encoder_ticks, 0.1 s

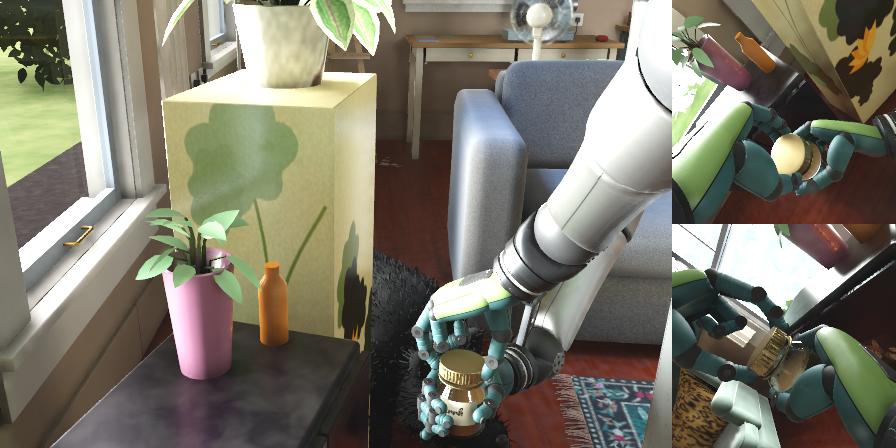R joints 2 -1 -47 50 6 42 87, 380 144 9, 18 98 6, 98 -18 2, 25, tips 15 27 122, 21 71 123, 4 63 123, -12 66 119, -27 86 110. L joints 74 39 -133 118 -1 -50 98, 378 114 58, 2 2 -100, -86 51 0, 45, tips 14 -16 124, 24 -77 125, 6 -76 125, -10 -43 56, -22 -42 50. Camera 523 795 492, 1 -93 -36, -100 -1 0
2065,2038,1518,2618,2113,2523,3038,25,15,27,122,21,71,123,4,63,123,-12,66,119,-27,86,110,2888,2492,538,3385,2037,1477,3165,45,14,-16,124,24,-77,125,6,-76,125,-10,-43,56,-22,-42,50

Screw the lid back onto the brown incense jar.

2065,2040,1518,2625,2111,2511,3034,10,20,58,112,20,53,119,4,59,122,-12,60,117,-28,88,109,2959,2497,474,3340,1999,1730,3027,30,20,-61,107,21,-52,118,6,-54,117,-10,-43,55,-22,-42,51
